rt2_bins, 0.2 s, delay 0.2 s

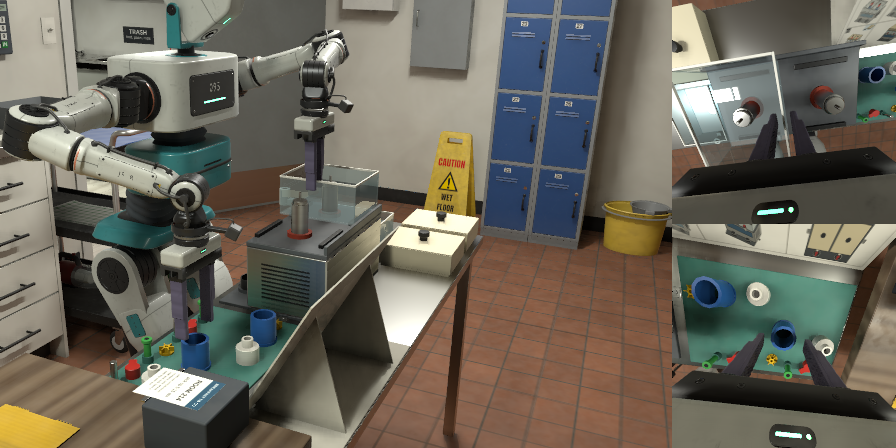R 382 -469 94, 0 0 -100, -2 -100 0, 73. L 425 -8 264, 1 0 -100, -2 -100 0, 24. Base. Camera 1041 -1440 687, -34 88 -32, 93 37 3

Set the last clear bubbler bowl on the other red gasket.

0 128 128 128 128 128 128 110 118 156 139 128 128 103 184 128 128 128
